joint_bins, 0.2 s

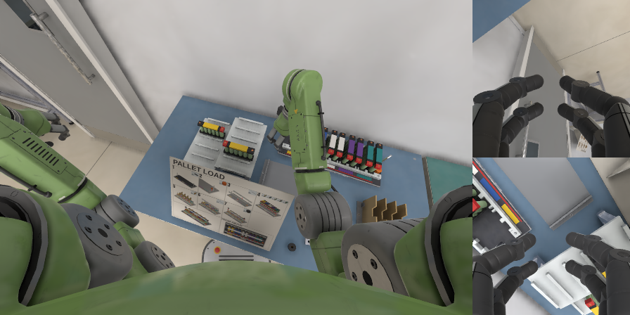R joints -5 -23 88 51 114 153 -4, 478 -169 237, 2 -3 -100, -56 83 -4, 32, tips 18 -24 146, 18 24 146, -18 24 146, -18 -25 147. L joints 47 -11 72 87 112 161 14, 399 519 383, 38 32 -87, -65 76 0, 17, tips 18 16 146, 18 -17 147, -18 -17 146, -18 16 146. Torso joints 844. Base. Head 0 62. Camera 97 1 822, 47 0 -88, 0 -100 0

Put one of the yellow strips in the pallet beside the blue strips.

101 139 117 124 137 120 115 65 128 128 128 128 128 128 128 128 128 128 128 128 128 128 128 127 128 128 128 34 128 128 128 128 128 128 128 128 128 128 128 128 128 128 128 128 128 128
